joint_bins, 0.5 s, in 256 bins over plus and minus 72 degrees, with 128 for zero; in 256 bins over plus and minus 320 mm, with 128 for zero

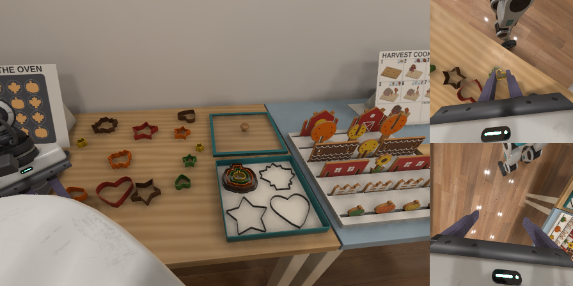R joints 155 78 -118 118 -61 115 -102, 300 -369 324, 0 0 -100, 56 83 0, 128. L joints 80 138 -95 127 -78 80 -107, 113 480 86, -2 -24 -97, -100 5 1, 28. Torso joints 400. Base. Head 40 40. Camera 135 55 529, 58 49 -64, 65 -76 0

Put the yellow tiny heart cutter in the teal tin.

128 128 128 128 128 128 128 255 126 104 132 148 113 105 245 39 128 128 128 128 128 128
